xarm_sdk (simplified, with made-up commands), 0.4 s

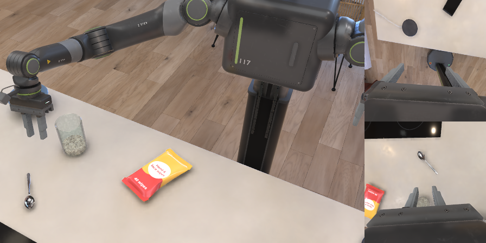R 545 -559 150, 28 13 -95, 7 -99 -12, 35. L 311 319 315, 0 0 -100, 0 -100 0, 110. Camera 1096 121 965, -66 -27 -70, -39 92 1
right.set_servo_cartesian([544.7, -558.8, 150.5, -172.9, -16.7, 1.9])
right.set_gripper_position(270)
left.set_servo_cartesian([311.0, 318.6, 315.3, -179.9, 0.1, 0.0])
left.set_gripper_position(850)

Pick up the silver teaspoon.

right.set_servo_cartesian([580.7, -576.5, 107.8, -175.8, -19.0, 18.9])
left.set_servo_cartesian([310.8, 318.7, 315.3, -180.0, 0.1, 0.0])
